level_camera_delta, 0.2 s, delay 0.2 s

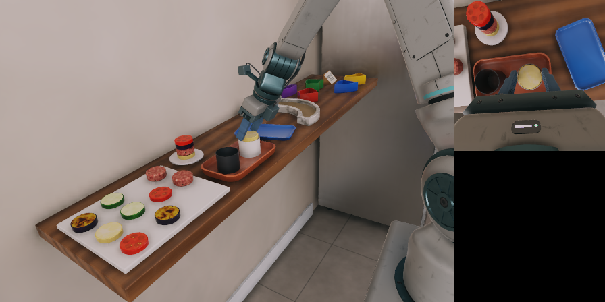R 24 342 838, -39 87 31, 64 1 77, 53. Camera 414, -4 43 90, 100 10 0

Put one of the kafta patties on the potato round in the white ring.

R496494497500499500513
